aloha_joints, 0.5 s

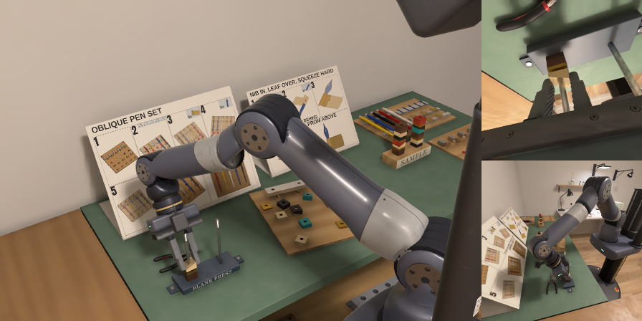R joints -19 66 50 14 94 24, 517 217 61, -53 6 -85, -13 -99 1, 25. Torso joints 531. Base. Camera -283 668 876, 68 -52 -52, -63 -78 -4
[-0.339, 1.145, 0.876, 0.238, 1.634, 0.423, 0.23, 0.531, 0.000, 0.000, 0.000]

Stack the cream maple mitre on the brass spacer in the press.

[-0.340, 1.155, 0.871, 0.237, 1.628, 0.422, 0.33, 0.531, 0.000, 0.000, 0.000]
